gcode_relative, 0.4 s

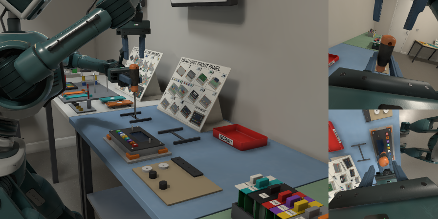R 408 48 348, 0 0 -100, -96 -27 0, 50. L 407 51 258, 26 -96 -6, -96 -26 0, 32. Base. Camera 180 -1195 507, 25 93 -27, 96 -26 0

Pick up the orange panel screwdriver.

T1 G91 G1 X-1.0 Y0.2 Z-7.0 A0.5 B0.0 C0.0 S43.8
T2 G91 G1 X0.0 Y0.0 Z0.0 A0.0 B0.0 C0.0 S0.0
